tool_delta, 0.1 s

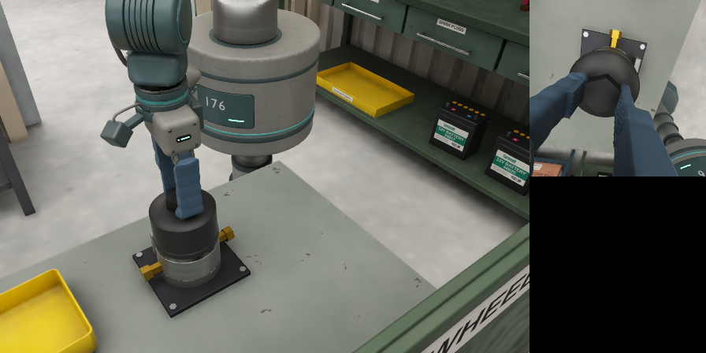R -122 422 495, 0 100 0, -50 0 86, 38. Base. Camera 567, 1 62 78, 100 -1 0

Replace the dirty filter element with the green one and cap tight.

R508499498499499456463 B500500500
